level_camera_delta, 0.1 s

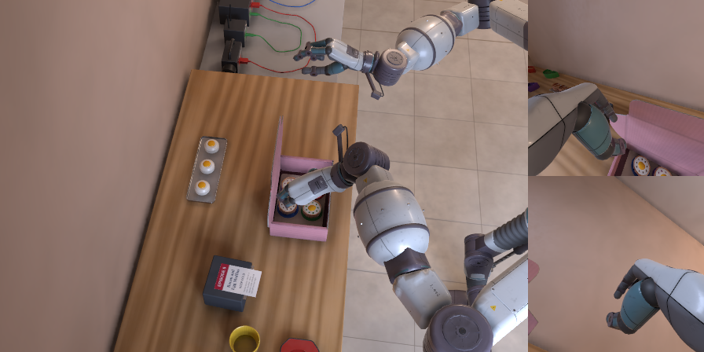R 104 1278 1244, -89 44 11, -44 -90 7, 19, tips 22 30 153, 23 86 155, 9 54 93. L 64 1331 837, -25 88 40, 83 -1 56, 24, tips 22 -26 153, 22 -88 154, 9 -54 92. Base. Camera 1582, -1 83 55, 100 1 0

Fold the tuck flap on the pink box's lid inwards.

R494516442469502501501t500500500i500500500m500500500 L497453477503511501496t499496500i500502500m500500501 B500500500
